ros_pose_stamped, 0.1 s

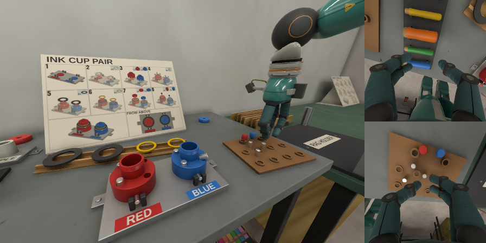R 381 -383 64, 2 -7 -100, 21 -98 8, 16, tips 0 -17 145, 12 16 147, -12 16 146. L 396 248 114, -1 2 -100, 29 -96 -2, 53, tips 0 36 146, 12 -35 146, -12 -35 146. Base. Head -23 20. Camera 193 -37 209, 86 -37 -34, -40 -92 0
right_pose: {position: {x: 0.3805, y: -0.3826, z: 0.0643}, orientation: {x: 0.994, y: 0.104, z: 0.005, w: 0.037}}
right_gripper: {position: 0.0159}
right_thumb: {thumb_x: 0.0000, thumb_y: -0.0168, thumb_z: 0.1451}
right_index: {index_x: 0.0115, index_y: 0.0163, index_z: 0.1465}
right_middle: {middle_x: -0.0115, middle_y: 0.0161, middle_z: 0.1463}
left_pose: {position: {x: 0.3959, y: 0.2482, z: 0.1142}, orientation: {x: -0.989, y: -0.148, z: 0.003, w: 0.011}}
left_gripper: {position: 0.0535}
left_thumb: {thumb_x: 0.0000, thumb_y: 0.0358, thumb_z: 0.1456}
left_index: {index_x: 0.0115, index_y: -0.0351, index_z: 0.1462}
left_middle: {middle_x: -0.0115, middle_y: -0.0345, middle_z: 0.1464}
base: {forward: 0.0000, left: 0.0000, turn_left: 0.000}
head: {pan: -0.408, tilt: 0.350}

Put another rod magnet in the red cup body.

right_pose: {position: {x: 0.3802, y: -0.3824, z: 0.0599}, orientation: {x: 0.994, y: 0.103, z: 0.006, w: 0.038}}
right_gripper: {position: 0.0161}
right_thumb: {thumb_x: 0.0000, thumb_y: -0.0170, thumb_z: 0.1450}
right_index: {index_x: 0.0115, index_y: 0.0165, index_z: 0.1464}
right_middle: {middle_x: -0.0115, middle_y: 0.0156, middle_z: 0.1461}
left_pose: {position: {x: 0.3959, y: 0.2482, z: 0.1144}, orientation: {x: -0.989, y: -0.148, z: 0.002, w: 0.011}}
left_gripper: {position: 0.0533}
left_thumb: {thumb_x: 0.0000, thumb_y: 0.0364, thumb_z: 0.1455}
left_index: {index_x: 0.0115, index_y: -0.0357, index_z: 0.1462}
left_middle: {middle_x: -0.0115, middle_y: -0.0347, middle_z: 0.1464}
base: {forward: 0.0000, left: 0.0002, turn_left: 0.000}
head: {pan: -0.406, tilt: 0.350}
